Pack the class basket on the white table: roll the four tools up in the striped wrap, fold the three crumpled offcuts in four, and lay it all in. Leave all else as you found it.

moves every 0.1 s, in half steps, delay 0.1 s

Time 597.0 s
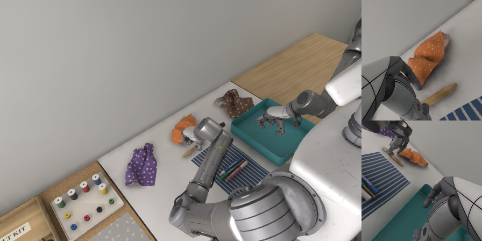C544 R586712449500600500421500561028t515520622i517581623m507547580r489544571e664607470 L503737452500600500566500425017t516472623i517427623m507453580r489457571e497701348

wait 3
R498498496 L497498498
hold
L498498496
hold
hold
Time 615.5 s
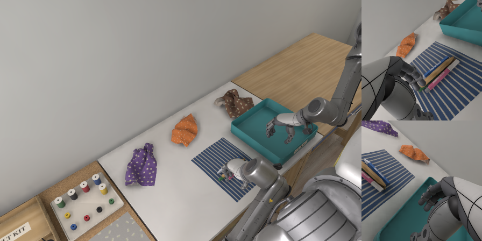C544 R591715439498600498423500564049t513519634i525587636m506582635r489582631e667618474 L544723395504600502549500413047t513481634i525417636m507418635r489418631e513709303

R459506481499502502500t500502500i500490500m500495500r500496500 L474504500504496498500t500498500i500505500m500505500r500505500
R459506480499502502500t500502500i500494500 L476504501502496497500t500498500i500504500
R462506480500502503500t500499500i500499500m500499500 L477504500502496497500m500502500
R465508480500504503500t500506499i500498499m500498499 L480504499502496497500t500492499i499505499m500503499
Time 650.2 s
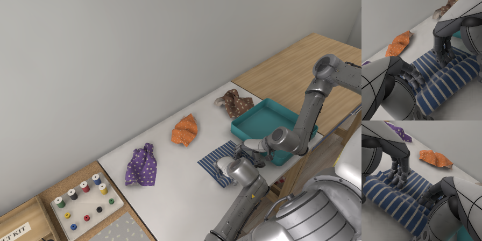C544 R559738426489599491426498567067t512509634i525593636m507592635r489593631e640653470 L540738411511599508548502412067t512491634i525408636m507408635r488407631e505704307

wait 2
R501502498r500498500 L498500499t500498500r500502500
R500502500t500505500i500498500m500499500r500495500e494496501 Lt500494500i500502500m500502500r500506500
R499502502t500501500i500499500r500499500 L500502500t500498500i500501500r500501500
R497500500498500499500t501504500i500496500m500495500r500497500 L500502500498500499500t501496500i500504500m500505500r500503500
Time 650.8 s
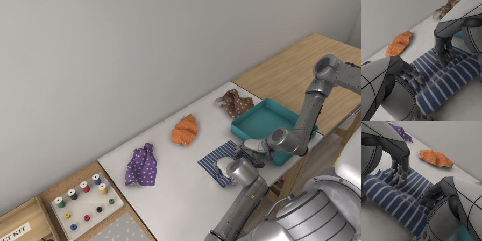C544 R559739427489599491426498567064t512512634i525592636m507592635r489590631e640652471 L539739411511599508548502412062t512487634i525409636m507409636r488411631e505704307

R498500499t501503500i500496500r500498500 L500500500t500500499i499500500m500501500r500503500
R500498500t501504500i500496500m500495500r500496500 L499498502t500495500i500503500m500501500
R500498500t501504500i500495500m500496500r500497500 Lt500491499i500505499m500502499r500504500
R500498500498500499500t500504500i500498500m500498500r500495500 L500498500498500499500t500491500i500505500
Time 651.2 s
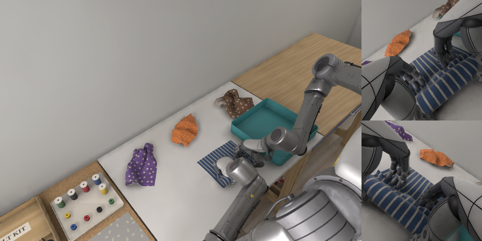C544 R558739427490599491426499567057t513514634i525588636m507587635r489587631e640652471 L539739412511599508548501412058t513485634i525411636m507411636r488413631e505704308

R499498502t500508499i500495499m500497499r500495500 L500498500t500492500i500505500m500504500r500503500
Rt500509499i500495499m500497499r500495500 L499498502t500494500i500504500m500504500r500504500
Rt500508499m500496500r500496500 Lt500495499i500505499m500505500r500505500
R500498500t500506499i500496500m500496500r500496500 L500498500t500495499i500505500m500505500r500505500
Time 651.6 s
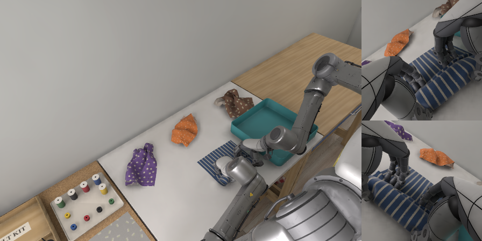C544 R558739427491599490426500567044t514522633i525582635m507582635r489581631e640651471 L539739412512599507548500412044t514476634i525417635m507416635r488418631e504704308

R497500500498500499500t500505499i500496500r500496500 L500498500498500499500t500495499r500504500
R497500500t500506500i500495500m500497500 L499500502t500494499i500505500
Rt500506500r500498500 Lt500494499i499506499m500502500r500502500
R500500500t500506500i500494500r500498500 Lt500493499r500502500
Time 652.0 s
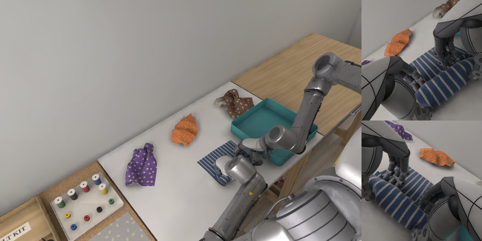C544 R558739428491599489426501567041t514524634i525582635m507579635r489577631e639651471 L538739412513599506548499412041t514475633i525417636m507419635r488422631e504704309

Rt500506499i499493499m500497500r500497500 L500498500t500494499
Rt500507499 Lt500493499m500501500
Rt500507499 Lt500493499i500506499
Rt500508499 Lt500493499
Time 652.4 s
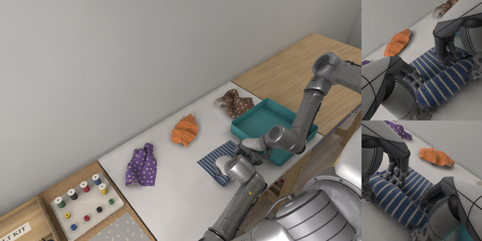C544 R558739428491599489426501567040t514523634i524581635m507578635r489574631e639651471 L538739413513599506548499412040t514475634i524418635m507421635r488424631e504704309

Rt500508499 Lt500493499m500501500r500501500
R500500500498500499500t500508499r500499500 L500500497498500499500t500493499
R499498502495500496500t500508498i500493499m500497499 L497498500495500496500t500493499
R498496503491498493500t500508498 L498494503491500493500t500493499
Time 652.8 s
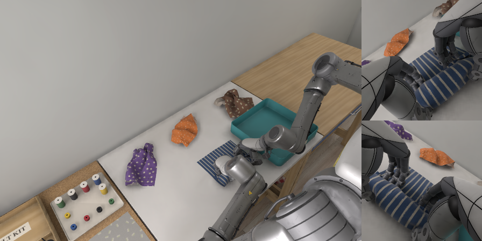C544 R557739428492599487426503567040t514523634i524581635m507578635r489573631e639650471 L538739413514599505548497412040t514475634i525418635m507421635r488425631e504703310

R496494505487498490500t500508499 L496492505487502490500t500493499i500506500
R496492505486500489500t500508499e485462509 L496492505486502489500t500493499i500506500m500501500
R496492505484500488500t500508499 L495492506484500488500t500494499r500501500
R495492506481500485500t501509499 L495492506481500485500t500495499i500505499m500501500
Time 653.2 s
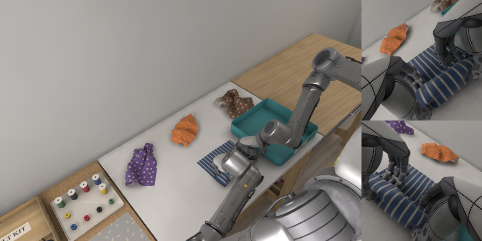C544 R557738429500597477426516566040t514523634i525580635m507577635r489573631e637643473 L537738414522597494547484413035t515473633i525421635m507422635r488425631e501701315

R494492508480500484500t501509499 L494494508480500484500t500495499i500505499m500502500r500502500
R493492509480500484500t500504499i500497500m500499500r500498500 L492494507480500484500t500496500
R493492509480500484500t500504499i500497500m500498500 L491492508480500484500t500498500r500502500
R493492509478500483500t500503499i500497500m500497500r500497500 L493492509480500484500t500497500i500502500m500502500r500502500e482480539
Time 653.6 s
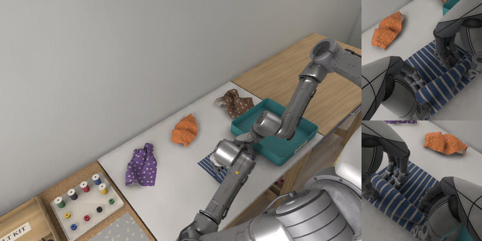C544 R556737430512592462429534562027t516531633i524574635m507575634r489572631e632634474 L536736415534592480544466417027t516468633i525425635m506424635r489427631e499698322

R493492509479498481500t500503500 L493492509478500483500t500498500r500502500
R493492509479498481500t499501500e442442492 L491494508478500483500t499499500r500502500
R491492508478500483500t499499501r500498500e436442487 L491494508478500483500t499500500m500501500r500502500
R493494509478502483500t499498501m500499501e437446486 L493494509478500483500t499502500
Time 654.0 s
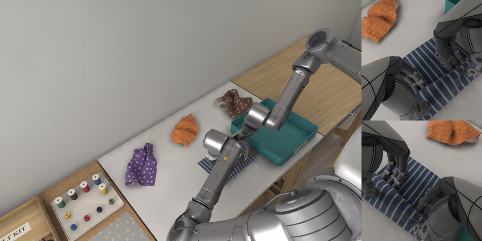C544 R555735432522584450434551555022t516534633i524571634m507572634r489570631e622623473 L535735416544584467539449423024t516466633i525427635m506426635r489429631e496694329

R491494511481500482500t499497501i500501501e438458482 L493494509478500483500e497490526
R491496511481500482500r499499500e447476481 L493496509480500484500t499507501i500498501m500499500r500494500e499488540
R493496509481500482500r499498500e463498486 L491494511481500485500r500494500
R495496506481500485500t499495500i500503500m500504500r500508500e478516493 L493494509483500486500
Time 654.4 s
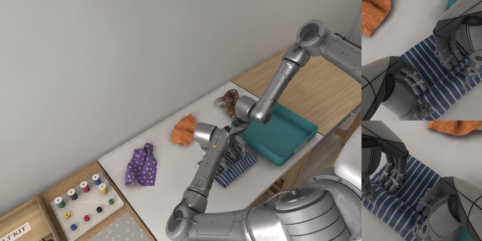C544 R553734434532571438441566546025t515531634i524572635m507571635r489568631e612617470 L534734418554571455531433432029t515470634i525426635m506426635r489427631e496691337

R496496505483500486500e492530497 L494496508484500488500
R499498502487500490500 L496498505487500490500
R500498500 L499498502
hold
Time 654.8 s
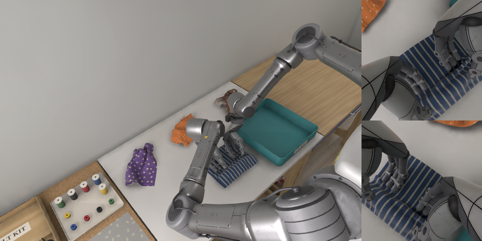C544 R552734435537561430447576539033t515526634i524575635m507575635r489576631e611621469 L533733419560561448525424440032t515473634i525425636m506425635r489424631e497688341

hold
R502498497502500501500t499497500i500503500m500503500r500503500 L502498497502500501500t500503500i500498500m500497500r500498500
R502500497505500504500t499496500i500504500m500504500r500504500 L502498497505500504500t499505500i500496500m500495500r500496500
R504500495509500507500m500504500 L502498497509500507500i500496500r500496500
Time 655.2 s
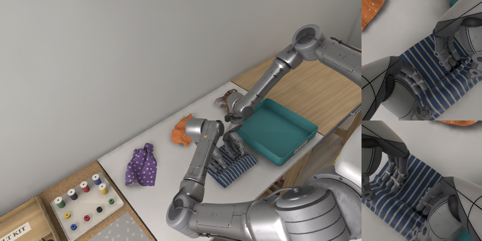C544 R552734435537563431447575539037t514524634i525578635m507577635r489578631e611620469 L533733419559562449526425439037t514476634i525423636m507423635r489422631e497688341

R504498495514500511500 L504498495514500511500
R505496494516500512500m500503500 L503498492516500512500
R506498492516500512500 L503498492516500512500
R507498491514500511500 L505498494514500511500
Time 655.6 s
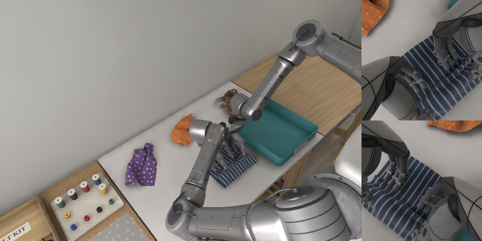C544 R552734434532571437441567546041t514522634i525579635m507580635r489580631e611615469 L533734419554571455531433432042t514478634i525421636m507420635r489420631e496690336

R507498491511500509500 L506498492511500509500
R509500489508500506500m500499500e519518508 L509500489508500506500
R510500487505500504500e524526509 L509500489505500504500
R509500489 L510498490
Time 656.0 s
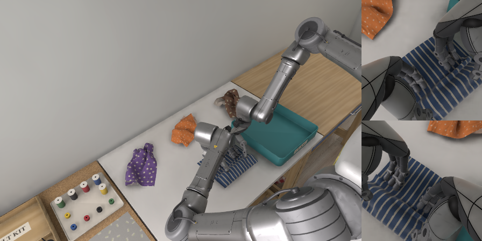C544 R553734433528577443438560551041t514522634i525579635m507580635r489580631e616617471 L534734417549578460535441428042t514478634i525421636m507420635r489420631e496691332

R507498488502500501500 L507498491502500501500
R507498491 L506498489
R507498491 L506500489
R509498489 L507500491
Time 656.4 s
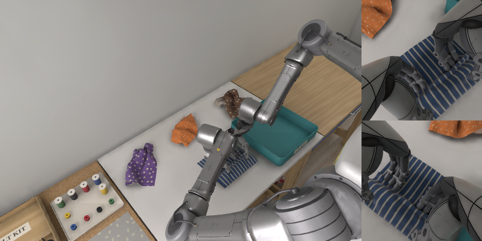C544 R555734431527578444437559552041t514522634i525579635m507579635r489580631e617618472 L535734416549578461536442427042t514478634i525421636m507420635r489420631e496692331

R509498489 L507498491
R507498491 L507496491
R507498491 L507498491
R507498491 L507498491
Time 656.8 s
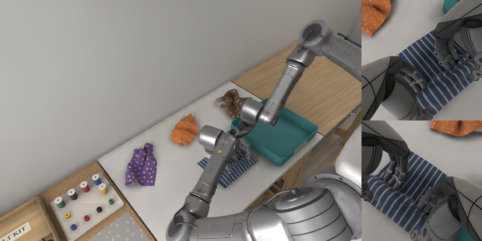C544 R556734430527578444437559551041t514522634i525579635m507580635r489580631e619618472 L537734414549578461536442427042t514478634i525421636m507420635r489420631e496693330

R506498489 L507498491
R506498489 L507498491
R507498491 L507498491
R508500493 L506498492
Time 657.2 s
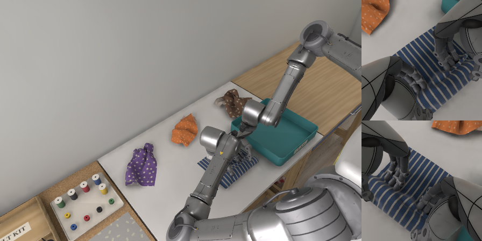C544 R557734428527578444437559551041t514522634i525579635m507580635r489580631e620619472 L538734413549578461536442427042t514478634i525421636m507420635r489420631e497694328

R505500494
L502500497
hold
L501498498
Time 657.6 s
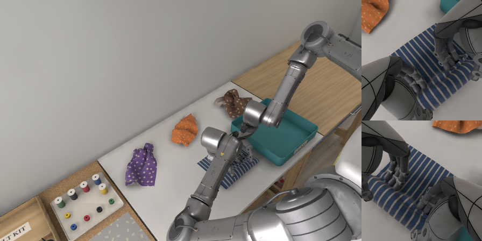C544 R558734427527578444437559551041t514522634i525579635m507580635r489580631e620620472 L539734412549578461536442427042t514478634i525421636m507420635r489420631e497694328

hold
hold
R501498498
R500496500 L500498500
R498494503 L496496505
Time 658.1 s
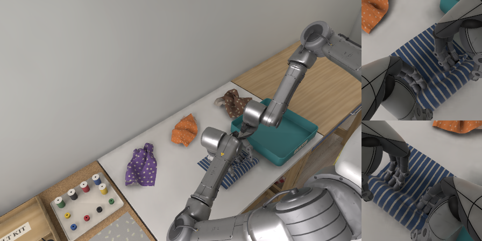C544 R558734427527578444437559551041t514522634i525579635m507579635r489580631e620619472 L539734412549578461536442427042t514478634i525421636m507420635r489420631e497694328

R495494506 L494492508
R493492509 L493492509
R492490514502500501500 L490492510502500501500
R489490517505500504500 L486490512503500505500
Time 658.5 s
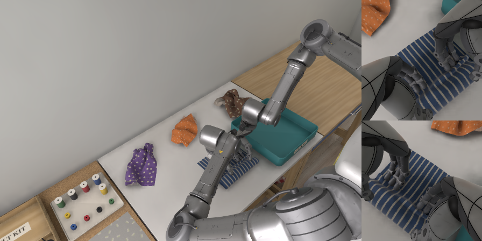C544 R556732430527578444437558551041t514522634i525579635m507579635r489580631e619617472 L537732414548578461536442427042t514478634i525421636m507420635r489420631e496693330

R489490520511500506500 L483490515507498508500
R489490524515502507500e506500502 L478490518510498513500
R486490527517502508500e506502502 L477490520512500514500
R485492529518500509500e508506503 L475490519513500516500
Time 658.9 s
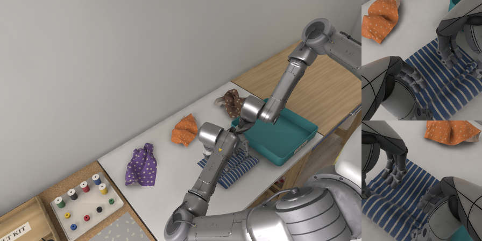C544 R553731435523584451435550557041t514522634i525579635m507579635r489580631e621617473 L532731419542584467540450424042t514478634i525421636m507420635r489420631e495691331

R488492528518500509500e512512504 L474492520513498516500
R489494527518502512500e515516504 L477494520516498515500
R489498524520502513500e518524504 L478498518518498516500
R491506521520502513500e516536502 L482504514519498518500
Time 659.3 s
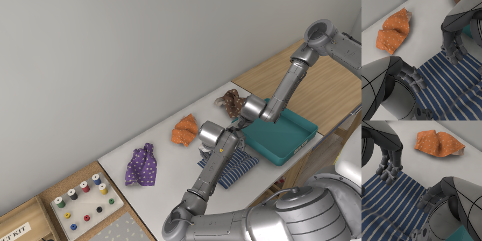C544 R549730443514593465432534564041t514522634i525579635m507579635r489580631e625620474 L526730424531593478547465419042t514478634i525421636m507420635r489420631e494690331

R492508519522502515500e519542502 L483508512519498518500
R491510518523502516500e517546501 L484512510519498518500
R492512517522502517500e516544500 L484514510521498519500
R492514517520502516500e517548498 L483512512521498519500
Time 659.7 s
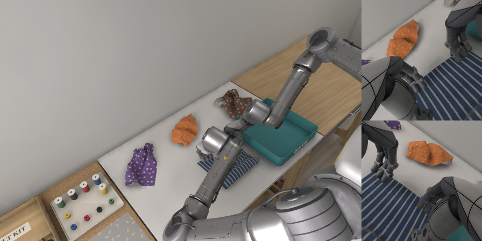C544 R547733448503598481430516569041t514522634i525579635m507579635r489580631e629628474 L521733427518598493552484416042t514478634i525421636m507420635r489420631e495692327

R492512517520502516500e514548496 L484512510521498519500
R493512515520502513500 L485512509519498515500
R494510513518502512500 L489510507516498512500
R497508508513500510500 L492506504511500509500
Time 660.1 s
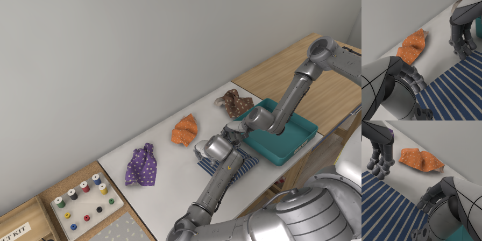C544 R545735451495600493430501571041t514522634i525579635m507579635r489580631e631637473 L518735430508600504553499415042t514478634i525421636m507420635r489420631e497695323

R499504504506500505500 L496502502508500506500
L499500502
hold
hold
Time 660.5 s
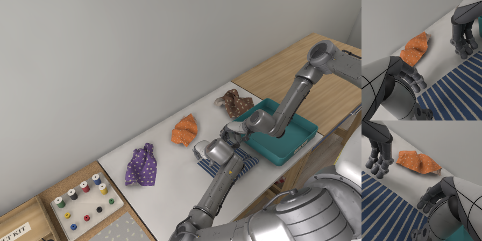C544 R545736452492600496430498571041t514522634i525579635m507579635r489580631e632639473 L517736431506600507553503415042t514478634i525421636m507420635r489420631e497696322

hold
L501500498
R501500498 L501502498
R501504498 L500504497
R501508498 L501508496
R501512498 L502512497
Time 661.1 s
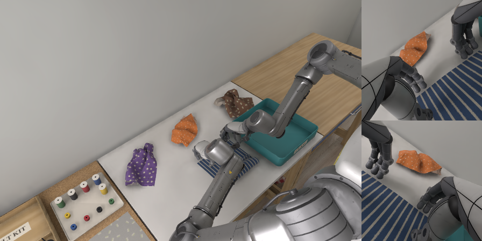C544 R545737452493600496430498571041t514522634i525579635m507579635r489580631e632640473 L517737431506600507553503416042t514478634i525421636m507420635r489420631e498696322

R500512497 L501512498
R500512497 L501512498
R501510498 L500510497
R502508497 L500508497
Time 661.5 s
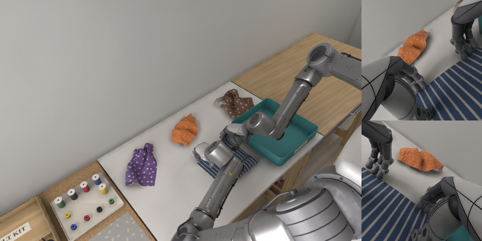C544 R545739452493600496430498571041t514522634i525579635m507579635r489580631e632642472 L517739430506600507553503415042t514478634i525421636m507420635r489420631e498697321

hold
Rt500499501 L500508500
hold
R501508498m499501501 Lt500501501
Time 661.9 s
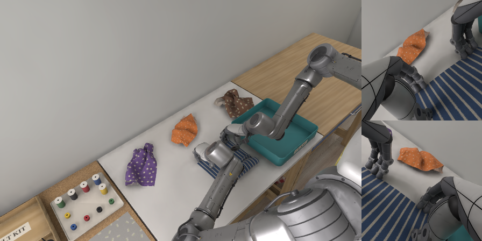C544 R545739452493600496430498571041t514522634i525579635m507579635r489580631e632642472 L517739430506600507553503415041t514478634i525421636m507420635r489420631e498696322

R501508498502500501500
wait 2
Rt500501500i500499500m500499500r500499500 Lt500499500i500502500m500501500r500502500
Rt500505500i500498500r500496500 Lt500497500m500500501r500504500
Rt501514497i500493499m500496499r500494500 Lt501490498i499506499m500502500r500506500
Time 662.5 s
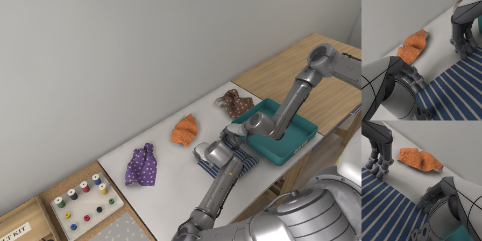C544 R545739452493600496430498571040t514522634i525578635m506579635r489579631e632642472 L517739430506600507553502415040t514478634i525422636m507421635r489422631e498696322

Rt502523495i499489498m500494499 Lt500498500i500501500m500502500r500501500
R501508498t502526493i499487497m500492498r500496500 Lt501491498i500505499m500503499r500502500
Rt501520494i499488497m500492499r500497500 L501506496t501481495i499511497m500507498r500503500
R504504495t497484504i501507502m501502502r500502500 Lt503470490i498518495m500510497
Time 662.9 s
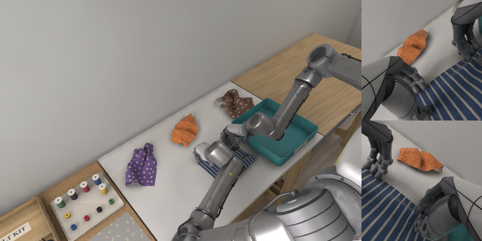C544 R545740452492600497430497571002t519549628i524564632m506570633r489572631e632643472 L517740430506600507553503415018t517462631i524432633m507425633r489426631e499697322

Lt502477492i499513496r500504500
Rt496478506i501511503m501507504 L502502497t499493498i500505499m500505500r500505500
Rt498487502m500507503 Lt498504503i501500501m500501502r500506500
Rt498490502i500501500 Lt497508504i500499502m500499502r500505500
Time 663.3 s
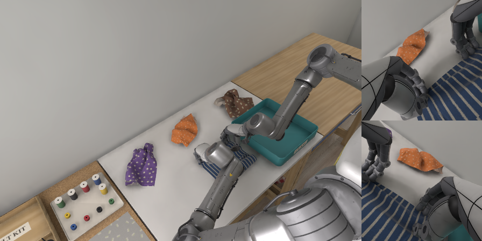C544 R545739452492600497430497571029t515530634i525576636m507574635r489576631e632642472 L518740430505600507553503415003t518453629i524438633m507432633r489432631e499697321

R502508497t498491501m500505502 Lt497509504m500499502r500504500
R500500500t499492501 L500500500500500500500t498506502i500499501m500500501r500503500
Rt499492501 Lt499502501r500503500
Rt499494501m500504501 Lt499500500i500501500m500500501
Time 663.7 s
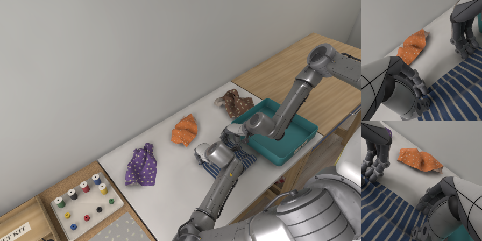C544 R545739452492600496430497571036t514523634i525575635m507576636r489576631e632642472 L517740431505600507553504415009t517460632i524436634m507433633r489436631e499697321

Rt499497501 Lt499500500
Rt500498500 Lt499500500
Lt499502501i500499501r500501500
R502504497502500501500 Lt499502501m500499501
R504508495503500502500t500499500m500501500 L501504496t499503501i501498500r500498500
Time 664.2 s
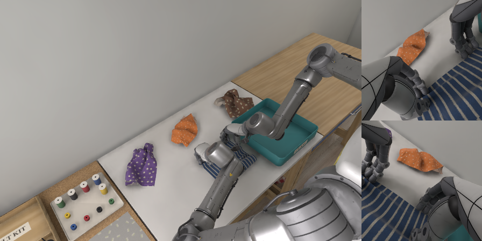C544 R545739452492600497430497571037t514523634i525575635m507578636r489576631e632642472 L517740431505600507553504415010t517460632i524436635m506433634r489437631e499697321

R504514495505500504500t500498500 L499508494t499506501i501497500m500498501r500495500
Rt500504500i500498500m500497499r500497500 Lt499507502i501496501r500494500
Rt501510499i500495499m500495498r500494500 Lt499508502m500499501
Rt501516497i499491498m500493498 L498508499t499508502
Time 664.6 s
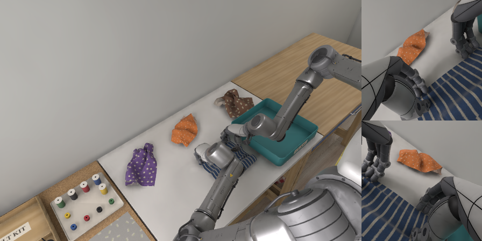C544 R545739452491600498430495571032t515526634i525573635m507576635r489573631e633643472 L518740430505600508553504415014t517462633i525432636m507432634r489431631e499697321

Rt500499501i500502500m500501500r500500501 Lt498509502m500499502
Rm500502501r500505500 Lt498509503m500498502
Rt498487503m500504501 Lt498510503
R502510497t497486503m500503501 Lt498510502
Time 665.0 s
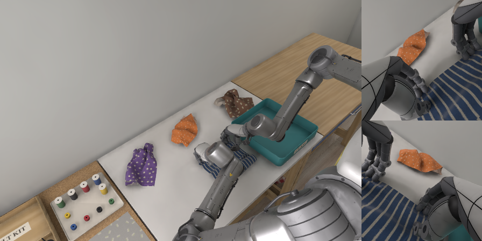C544 R545739452490600499430494571024t516534632i525575635m507575635r489575631e633644472 L517739430505600508553504415015t516464634i525432636m506433635r489431631e499697321

Rt499493502i500498500m500498500r500495500 Lt499503501i500504500m500501501r500502500
Rt499498502i500496500m500496500r500495500 Lt500498501i500506500m500504501r500505500
Rm500495500 Li500506499m500505500
Rt500498501i500496500m500496500r500495500 Lt501496500i500507500m500505500r500505500
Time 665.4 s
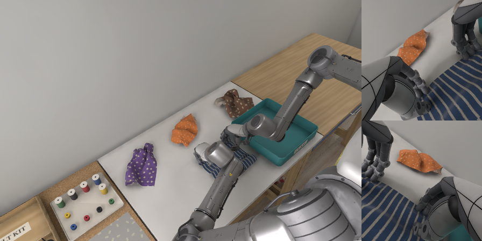C544 R545739452490600499430494571019t516536633i525572635m507572635r489571631e633644472 L518739430505600507553504415009t516463635i525438635m506437635r489435631e499697321

Rt500499501i500496500m500496500 Lt501495500i500506500m500506500r500505500
Ri500496500m500495500r500495500 Lt501495500m500505500r500505500
Ri500496500r500495500 Lt501496500i500506499m500505500r500505500
Rt500499501i500496500m500496500r500495500 Lt501496500i500506499m500505500r500505500
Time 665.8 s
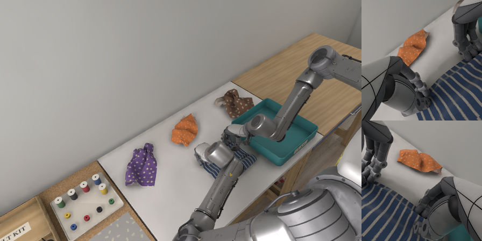C544 R545739452490600499430494571014t516536633i525567635m507567635r489565631e633644472 L517739430505600507553504415000t517457634i525443636m506443635r489441631e499697321

Rt500500501i500496500m500496500r500495500 Lt501496500r500505500
Ri500496500m500496500r500495500 Lt500501500i499505499m500504500r500505500
Rt500501501i500496500m500496500r500495500 Lt500496499i498503499m500501500r500505500
Rt500501501i500495500m500496500r500495500 Lt502482494i497511496m500505498
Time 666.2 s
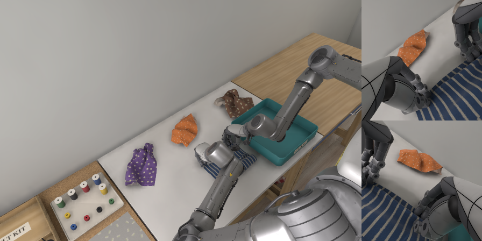C544 R545739452490600499430494571008t517538633i525562635m507562635r489559631e633644472 L517739430505600508553504415000t517458635i526445636m507446635r489447632e499697321

Rt500501501i500495500m500496500r500495500 Lt504469487i495517493m499508496
Rt500502501i500495500m500496501r500495500 Lt505463481i494521490m499510495
Rt500502501i500495500m500496501r500495500 Lt505463481
Rt500503501i500495500m500496501 Lt505464482m499510495
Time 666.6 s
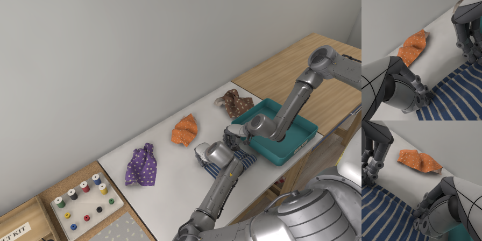C544 R545739452490600499430494571000t517541634i525557636m507557635r489553632e633644472 L517739430505600508553504415000t518454634i527446636m506446635r489449631e499697321

Rt501503500i500494499m500495500 Lt504465482
Rt501504500m500495500 Lt504466482
Rt501511496i498492497m500497498 Lt504467483
Rt503525490i496486494m499493496 Lt504467483
Rt505536482i494479490m499489494 Lt504467483
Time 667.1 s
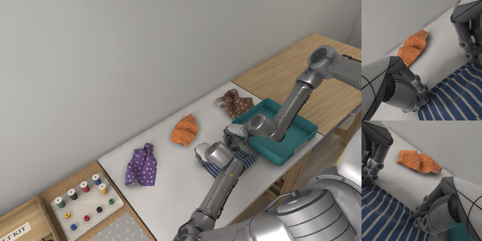C544 R545739452490599499430494571000t517542635i526554636m507554635r489551631e633644472 L518740430505600508553504415000t518453634i527445636m504447634r489449631e499697321

Rt505536483 Lt504467483
Rt504535483 Lt504467483
Rt504535483 Lt504467483
Rt504535482 Lt504467483
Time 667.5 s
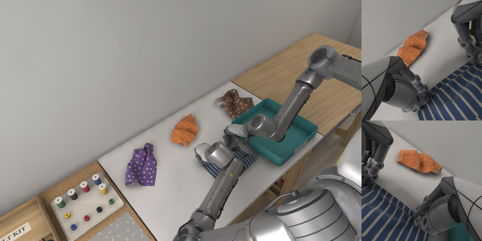C544 R545739452490599499430494571000t517543634i525554636m509554635r489551631e633644472 L518740430505600508553504415000t518452634i527445636m504447634r489449631e499697321

Rt504535483 Lt504467483
Rt504535483 Lt504467483
Rt504535482 Lt504467482
Rt504535482 Lt504467482
Rt504535482 Lt504467482
Rt504535482 Lt504467482
Rt504535482 Lt504467482
Rt504535482 Lt504468482
Rt504535482 Lt504468482
Rt504535482 Lt504468483m501509496
Rt504535482 Lt504468483
Rt504535482 Lt504468483
Rt504535482 Lt504468483
Rt504535482 Lt504468483
Rt504535482 Lt504468483
Rt504535482 Lt504468483
Rt504535482 Lt504468483
Rt504535483 Lt504468483
Rt504532484i495481491m497490495 Lt504470484i493521490m501508496
Rt503530487i495482492m497491496 L500508497t503473487i494519492m501507497
R504510498t503527488i496483493 L500506497t503475488i494518492
R505504497t503526489i495485493 L501500496500500500500t502477489i495517492m501506497
R507500498t503525489 L502496497502500501500t502478490i495517493
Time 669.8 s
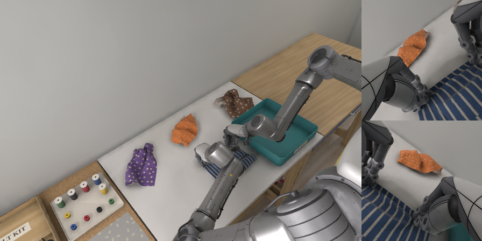C544 R545739452490599499430494571000t517543634i525553635m507554635r489551631e633644472 L517739430505600508553504415000t518452634i525443636m505447634r489449631e499697321

R508494496t503525490m499492497 L504490495t502479490m501506497
R508488496502500501500t503524490i493489495 L503484492503500502500t502479491
R508480493t503524490 L505480491505498504500t502479491
R510478490503500502500t503524490e503490502 L507480488505498504500t502479491
